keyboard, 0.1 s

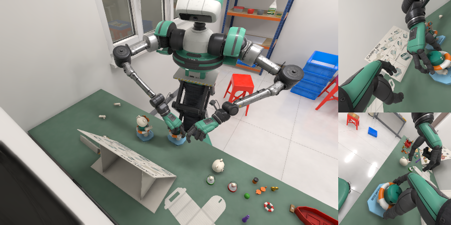R 24 725 615, 4 100 1, 79 -2 -61, 86, tips 14 -6 124, 24 94 128, 6 96 126, -10 43 56, -22 42 51. L 115 656 504, -30 92 -24, 88 36 30, 60, tips 15 -9 124, 24 -84 125, 6 -84 125, -10 -40 66, -21 -39 60. Base. Camera 1619, -2 68 73, 100 2 0

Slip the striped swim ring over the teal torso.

R> z2
